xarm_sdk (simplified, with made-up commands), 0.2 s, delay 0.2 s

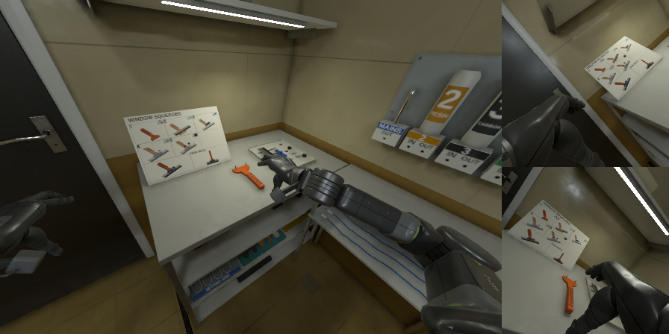R 528 -268 961, 53 4 -85, 85 7 53, 96, tips 15 -12 123, 21 106 124, 4 106 125, -13 107 122, -28 104 102. L 528 273 960, 53 -5 -85, -85 7 -53, 96, tips 15 12 123, 21 -106 124, 4 -106 125, -13 -107 122, -28 -104 102. Base. Head -22 28. Camera 139 -32 1314, 75 -33 -57, -37 -93 5
right.set_servo_cartesian([527.6, -268.3, 960.9, 148.1, 0.3, 94.9])
right.set_gripper_position(850)
right.move_thumb(15.0, -12.1, 123.1)
right.move_index(21.1, 105.7, 124.2)
right.move_middle(4.0, 106.4, 125.3)
right.move_ring(-12.5, 106.7, 121.6)
right.move_little(-28.2, 104.4, 102.2)
left.set_servo_cartesian([527.7, 273.3, 960.3, -148.1, -0.1, -94.8])
left.set_gripper_position(850)
left.move_thumb(15.0, 12.0, 123.1)
left.move_index(21.1, -105.7, 124.2)
left.move_middle(4.0, -106.2, 125.3)
left.move_ring(-12.5, -106.9, 121.5)
left.move_little(-28.1, -104.4, 102.2)
base.move(0.0, 0.0, 0.0)
head.move(-22.1, 28.0)

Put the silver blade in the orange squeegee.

right.set_servo_cartesian([524.9, -272.0, 962.1, 147.9, 0.1, 94.9])
right.move_thumb(14.9, -12.0, 123.1)
right.move_index(21.1, 105.6, 124.3)
right.move_ring(-12.6, 106.7, 121.6)
left.set_servo_cartesian([524.9, 269.2, 963.8, -147.9, 0.1, -94.8])
left.move_thumb(15.0, 11.9, 123.1)
left.move_index(21.1, -105.6, 124.2)
base.move(30.1, -46.7, 4.0)
